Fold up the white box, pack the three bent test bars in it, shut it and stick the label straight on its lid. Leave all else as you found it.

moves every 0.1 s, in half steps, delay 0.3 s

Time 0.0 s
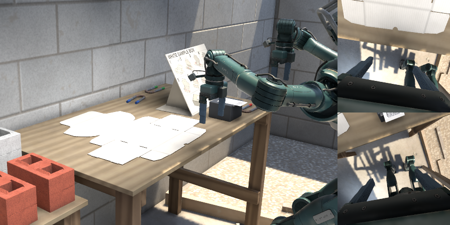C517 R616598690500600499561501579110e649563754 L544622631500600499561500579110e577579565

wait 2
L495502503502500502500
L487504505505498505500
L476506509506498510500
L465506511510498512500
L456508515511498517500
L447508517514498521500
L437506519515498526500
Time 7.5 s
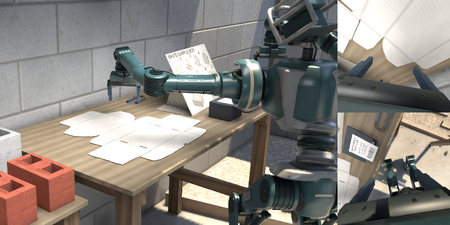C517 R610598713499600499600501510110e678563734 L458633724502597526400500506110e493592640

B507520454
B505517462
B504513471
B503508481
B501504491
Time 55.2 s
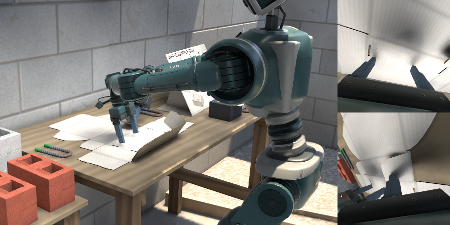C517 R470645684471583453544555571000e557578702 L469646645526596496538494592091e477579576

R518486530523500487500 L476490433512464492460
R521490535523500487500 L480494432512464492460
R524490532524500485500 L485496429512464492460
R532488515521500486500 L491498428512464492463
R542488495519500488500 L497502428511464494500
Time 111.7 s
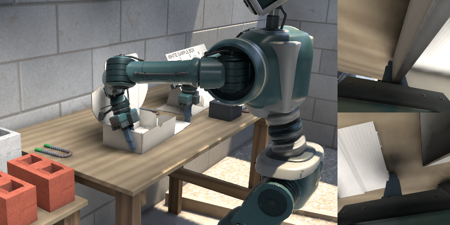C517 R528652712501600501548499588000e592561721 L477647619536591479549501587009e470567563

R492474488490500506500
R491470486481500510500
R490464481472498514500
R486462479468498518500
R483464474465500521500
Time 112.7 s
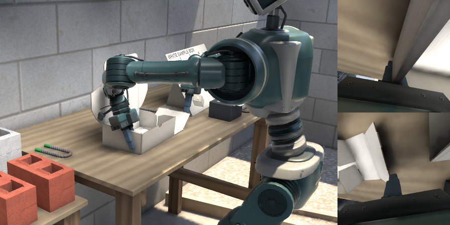C517 R525639707486595474546530584000e603561722 L476647618535591479549501587009e470566563

R486534472481500510500
R488546479489500506500
R490552479
R489562475
R491546486500498498500
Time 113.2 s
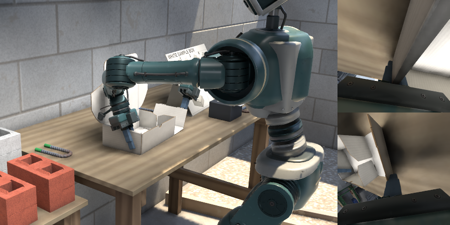C517 R520641698474585454541553574000e603565722 L476647618536591479549501587009e470567563

R497512497
R498494498
R497482495
R494466490502500498500
R491454486504502499500
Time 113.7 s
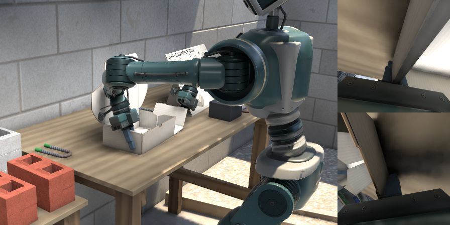C517 R519650695474584452540555574000e599570721 L477647618536591479549501587009e470567563

R487450477504500499500
R482452471502500498500
R484470478502500498500
R492488490
Re498494500
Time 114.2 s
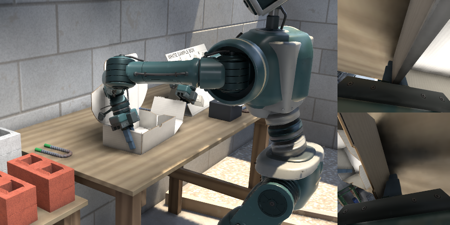C517 R517641692475585454541552575000e600566722 L477647619536591479549501587009e470567563

R498502500
hold
R497502497498500500514e502512500
R487492485491500504500e498518500
R475484472484500509526e496516499
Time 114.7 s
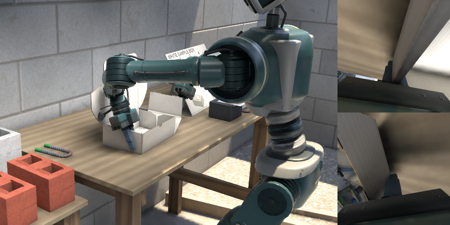C517 R515637689475586455541551576000e598563722 L477647619536591479549501587009e470566563

R467486462484500507500e480506498
R470494461493500503516
R472498461505500497500
R471500463513500488504
R473500465519500479500
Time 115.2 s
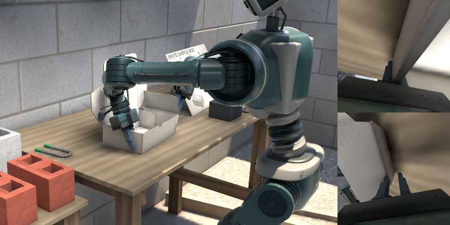C517 R512634685472581448538559571027e597566722 L477647619536591479548501588009e470567562

R476498468524500476500
R477504466528500475500
R479512467525498477503
R488514481518498483500
hold
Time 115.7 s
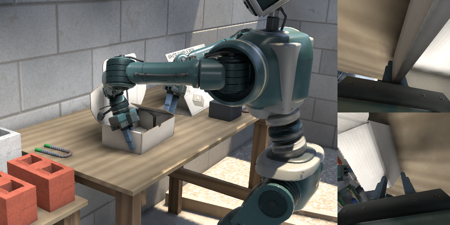C517 R506632677482589458544546577038e584561719 L476647618536591479548501588009e470567562

hold
hold
hold
hold
R492514498509498488505
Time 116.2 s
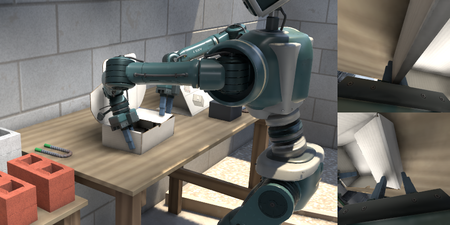C517 R503633672492595469547531582041e573557715 L476647618536591479548501588009e470567562

R485524495517496477507
R485534493520496474500
R494538499520496476500
R499542504519496479500
R501546506516496481492
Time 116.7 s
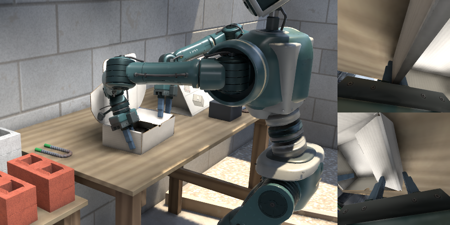C517 R501635671500596474548523585048e567557711 L476647619536591479548501588009e470567562

R503546507513498486500e467514472
R504540509508498493480e481512486
R504526509504500499500
R505514507502500500490
R504508509500500500490
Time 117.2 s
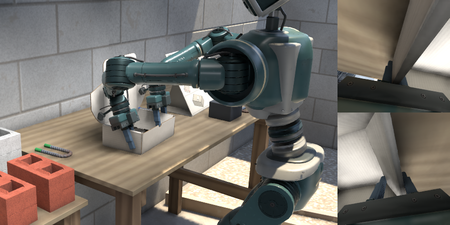C517 R501645671518598488547502588040e554560702 L476647619536591479548501588009e470567562

R506506510500500498490
R506504510502500498490
R504502509503500497490
R503500507503500497491
R502500502502500498500
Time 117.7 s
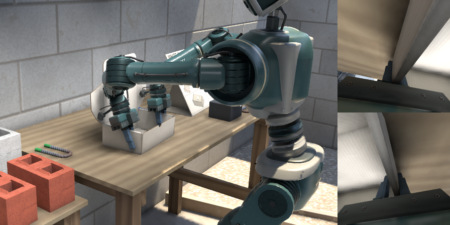C517 R502647673517598489547502588022e555561703 L476647619536591479548501588009e470567563

R500500500502500500497
hold
R498500500502500500497
hold
R498500500500500498504
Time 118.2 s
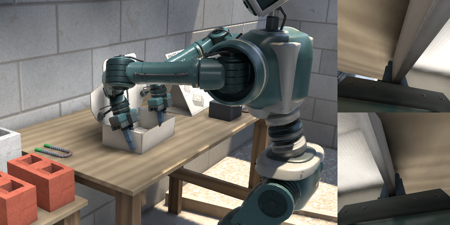C517 R502647674518598490547501588009e555560703 L476647619536591479548501588009e470567563

R502498500499498487500
R504496501496496472500
R506498499497496467500
R506498499499496467500
R506502499498496473500
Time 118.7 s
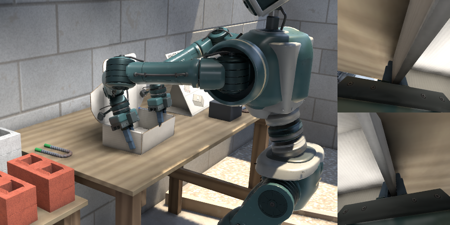C517 R503647674522597490547499588013e554561702 L476647619536591479548501588009e470567563

R505506497498496481500
R505514497500496490497
R502520498
R502524498
R502528498501498494506
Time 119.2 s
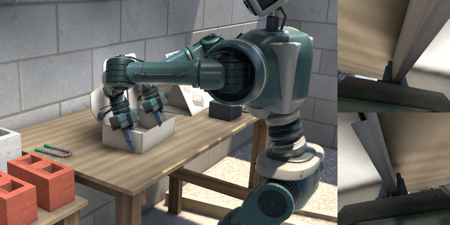C517 R504646675544589487544491590016e546566694 L477647619536591479548501588009e470567563

R503528497
R505530497 L504508499500504498515
R505530497
R505530497500498490510 L504510501498502498500
R505530495498498489509 L502510500
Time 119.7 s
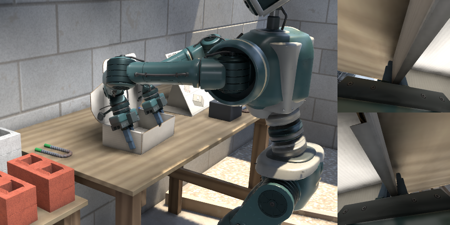C517 R504647675543590487544492590016e546566694 L477647619536591479548501588009e470567563

R505528495499498487500
R507528495
hold
R509528496
R509528496
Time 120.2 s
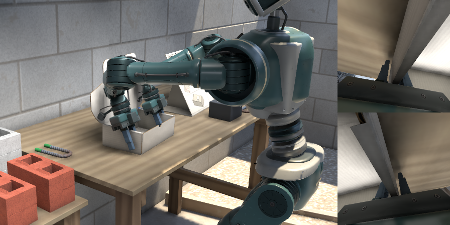C517 R503648675540591488545492589025e547566694 L477647619536591480549500587024e470567563

hold
R510528494
hold
hold
hold
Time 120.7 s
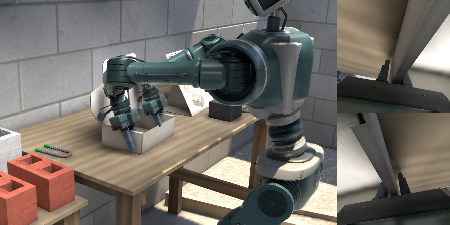C517 R503648675540591489545491589025e547566695 L477647619536591480549500587024e470567563

R509500496498496498500 L498486500502500509500
R507472495501498513500 L497464497506500520500
R506442499504500521500 L495446497511500527500
R502424498504502528512e543430538 L497438497511500527512
R502418500505500524500e541430529 L495424497511498523500
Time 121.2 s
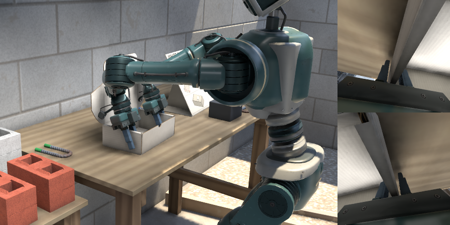C517 R503648674536593490545492589025e548565696 L477646619532593481549501587024e470566562

R505416507504498517500e540436523 L492414490512498521500
R516430530505498513500 L477430466512498519500
R527454557505498513500 L460458438511498517500
R535480577506498511500 L447484421511498517500e509486400
R539494584504498511500 L444496416510498519500e516492399
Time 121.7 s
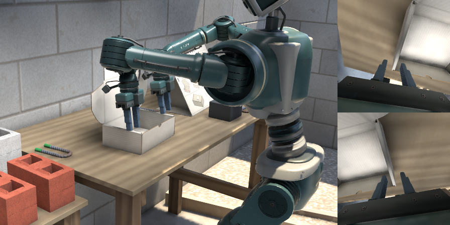C517 R504628675516599495546497589037e559549705 L475626617511599491547503588036e469552551

R541502587505498513500 L442502416510500519500e522502398
R539504586505498513500 L443504414510500519500e528512398
R528506586505498513500 L443502414512498519500e536516399
R510508586505498513500 L443504424510498519500
R476516575507498514500 L438512464506498511500
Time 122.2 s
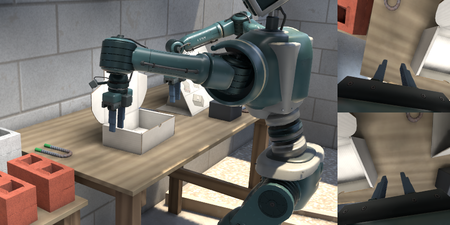C517 R514624696504600500545499589037e577545715 L461623596495600501546501589036e472548526

R442524559507498514500 L434522510
R422528551505498513500 L429528534500500500500
R418528548505498513500 L430528538
R419526544507498516500 L433524537
R421528542507498516500e449522481 L435524537
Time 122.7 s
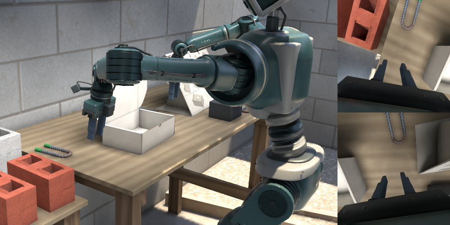C517 R509627715492600505543499590037e585548718 L445626586485599507545500589036e477551512

R433530543e445526478 L433526537e480510563
R444530539 L433526535
R449530536 L433526535
R454530533 L433526537
R471518520 L431526536
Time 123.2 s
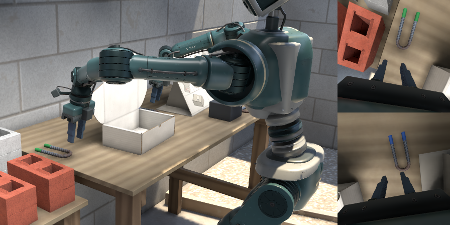C517 R490635727482598508542500591037e571555714 L427633596485599507545500589036e471554528

R488506508502500502500 L436524533
L459516520
hold
hold
hold
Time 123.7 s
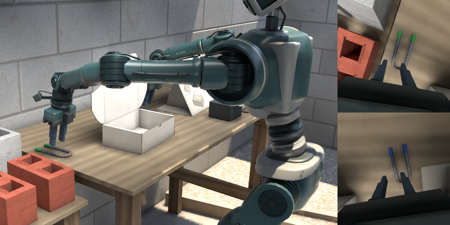C517 R483640732481598509542500591037e561563708 L411639605485599507545500589036e468562547

hold
hold
hold
L500498498
hold
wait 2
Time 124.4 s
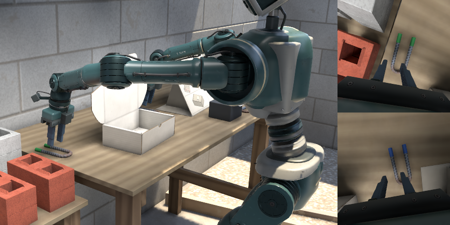C517 R483640732481598509542500591037e562563708 L410640605484599507545500589036e468563549

R506534501500502500500 L498534498
R510562502500504500500 L497562493
R510564502 L497564493
R502538500 L498538500
R500516500 L500516502
R500504500 L500506500
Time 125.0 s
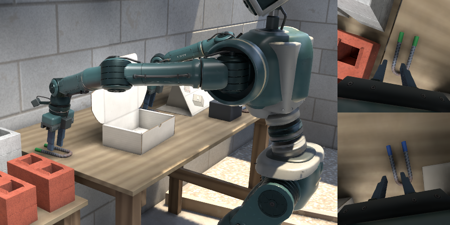C517 R484646733481598509543500590037e561566708 L410646604485599507545501589036e468566550

hold
R500500500500500500464 L500500500500500500464
hold
L500500500
hold
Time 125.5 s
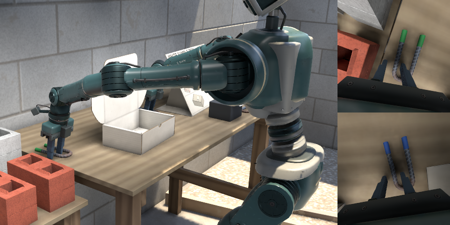C517 R484651733481598509544500590037e561569707 L409651604484599507545501589036e469570551

hold
hold
hold
hold
R500482500 L500482500
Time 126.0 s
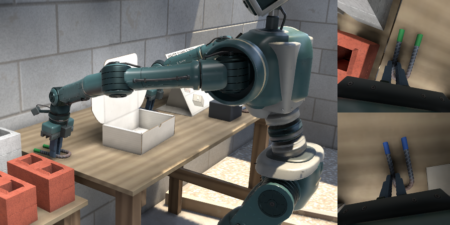C517 R484651733481598509544500590011e561569707 L409651604484599507545501589011e469570551

R502464498 L500462498
R504446499 L507442497
R508440493 L520434492
R518446483 L539444482
R529456471 L555460473
R538464465 L566472467e509462430
R541466462e541460519 L566474467e510466437
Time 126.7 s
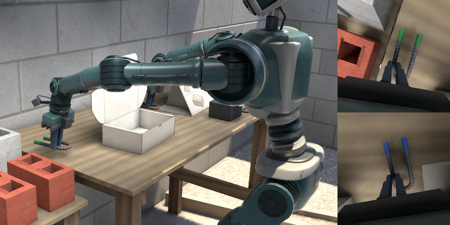C517 R485642732481598509544500590011e564563710 L411641603484599507545501589011e468563546

R558468459498502498500 L566474467e513476439
R573466454 L564474467e517478438
R584466453498502498500 L566474467
R584466451499500496500 L566472467
R576466443499500496500 L566474467
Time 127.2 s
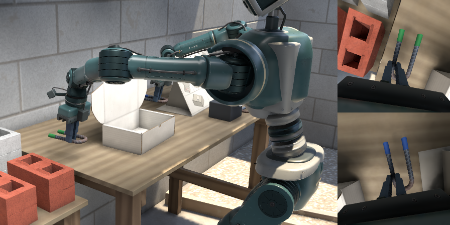C517 R495632723481598509544500590011e575553715 L427633595484598507545501589011e471554529

R561470433498502498500 L566476467
R523480421498502498500e499478496 L566476467
R485490411e452480486 L561474474500500498500
R456498409499500496500e421484477 L544480503496502491500
R448502411e414492471 L528486539492504482500
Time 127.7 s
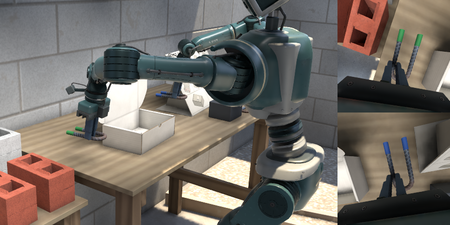C517 R514624709483598509545500589011e593546720 L444627587484599507545501589011e476551514

R445502414498502498500e411494465 L520488560488504479500
R445502414e416496461 L516490557490504479500
R445502412e418500456 L511492535495502487500
R446502411498500500500e421500450
R450502411498502498500
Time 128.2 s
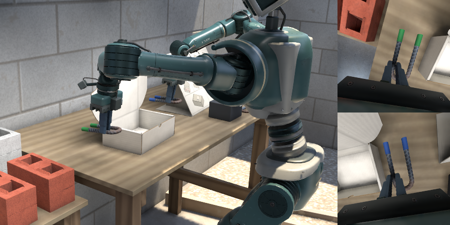C517 R505623686486599508546500589011e575543714 L455622590494600502547501589011e475549518

R455502417 L500498500
R473502447
R490500481
hold
hold
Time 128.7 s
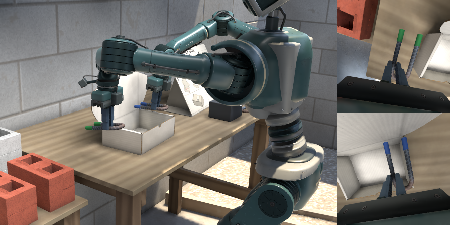C517 R491624663488599507547500588011e555544700 L456621595500600500547500588011e473548524

hold
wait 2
R502496500
hold
R502498500
hold
